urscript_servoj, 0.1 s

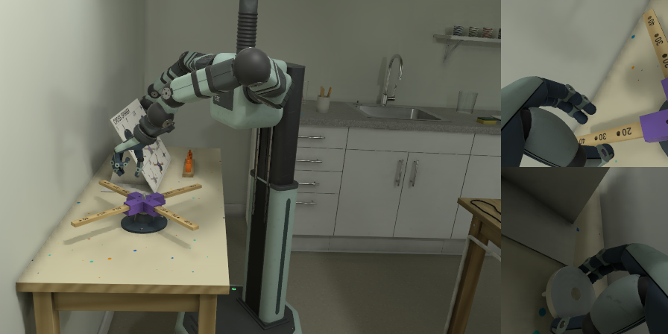R joints 71 102 59 71 14 -48 -132, 237 -607 45, 2 1 -100, 83 56 2, 51, tips 12 9 105, 20 72 105, 5 71 105, -9 34 51. L joints 117 46 50 115 31 7 -66, 493 142 188, 0 1 -100, -75 66 0, 34, tips 12 -16 104, 20 -63 106, 5 -63 105, -8 -34 56. Torso joints 795. Base. Camera 842 1326 620, -51 -80 -31, -85 51 7
servoj([1.2396, 1.7853, 1.0346, 1.2435, 0.2447, -0.8379, -2.2982]) # right
rq_move(95) # right
set_thumb([0.012, 0.009, 0.105]) # right
set_index([0.020, 0.072, 0.105]) # right
set_middle([0.005, 0.071, 0.105]) # right
set_ring([-0.009, 0.034, 0.051]) # right
servoj([2.0482, 0.8079, 0.8810, 2.0111, 0.5479, 0.1140, -1.1606]) # left
rq_move(146) # left
set_thumb([0.012, -0.016, 0.104]) # left
set_index([0.020, -0.063, 0.106]) # left
set_middle([0.005, -0.063, 0.105]) # left
set_ring([-0.008, -0.034, 0.056]) # left
set_torso([0.795])
set_base([0.000, 0.000, 0.0000])

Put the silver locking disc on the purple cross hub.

servoj([1.2098, 1.8023, 1.1046, 1.2581, 0.3022, -0.8394, -2.3226]) # right
rq_move(140) # right
set_thumb([0.013, 0.021, 0.103]) # right
set_index([0.019, 0.066, 0.105]) # right
set_middle([0.005, 0.065, 0.104]) # right
set_ring([-0.009, 0.035, 0.049]) # right
servoj([2.0475, 0.8063, 0.8814, 2.0094, 0.5479, 0.1134, -1.1601]) # left
rq_move(144) # left
set_ring([-0.008, -0.034, 0.055]) # left
set_base([0.000, 0.000, 0.0004])
